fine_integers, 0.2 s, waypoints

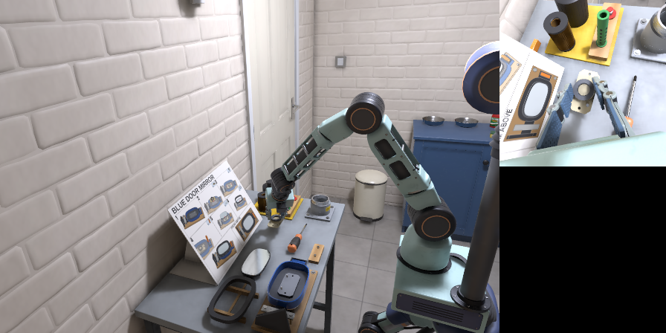R 558 -123 876, 30 -49 -82, -85 -52 0, 43. Base. Camera 107 967 1601, 42 -82 -40, -90 -43 -6
55776,-12324,87575,23915,-13476,7579,4259,0,0,0

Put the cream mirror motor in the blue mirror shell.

54951,-10161,91202,25674,-10959,8087,3305,-2,-1,0
